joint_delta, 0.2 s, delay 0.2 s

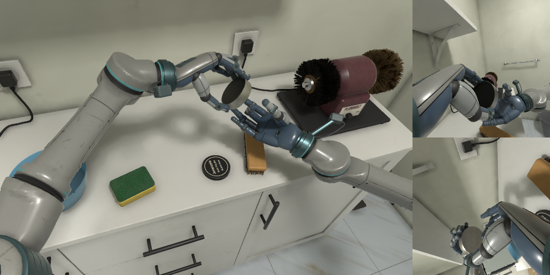R joints 48 37 117 111 138 -12 -106, 557 89 212, 16 73 66, 78 32 -54, 63, tips 15 -10 122, 21 96 121, 5 40 110, -12 92 120, -28 102 98. L joints 102 66 84 92 150 60 123, 553 134 249, -13 -75 -65, -62 57 -54, 62, tips 15 -9 123, 22 -86 123, 4 -86 123, -12 -80 119, -28 -82 106. Torso joints 697. Camera 114 260 610, 65 -11 -75, -12 -99 5

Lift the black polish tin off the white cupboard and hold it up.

R500500500500500500500501t500500500i500500500m500500500r500500500 L481486495520514466494485t501463490i499524498m501515498r500504499l500500500
